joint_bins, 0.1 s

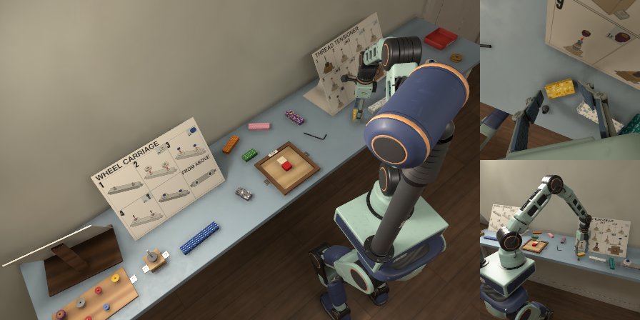R joints 27 40 -1 95 1 44 -82, 498 -246 37, 0 0 -100, 81 -59 0, 81. Torso joints 336. Base. Camera -335 613 1217, 58 -19 -79, -44 -89 -10

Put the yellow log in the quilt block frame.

128 129 128 128 128 127 128 150 128 128 128 128
